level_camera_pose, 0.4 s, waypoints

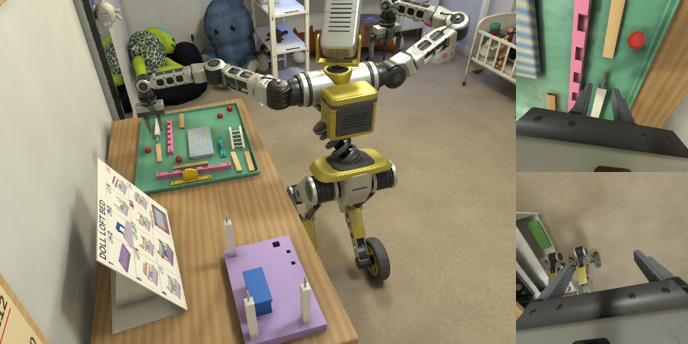R 503 693 1750, 0 100 0, 97 0 24, 110. L -504 854 1500, 0 100 0, -98 0 -18, 35. Base. Camera 913, -5 60 80, 100 8 0
R626673687500600500597500524110 L374713625500600500402500482035 B500500500

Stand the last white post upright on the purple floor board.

B528500500
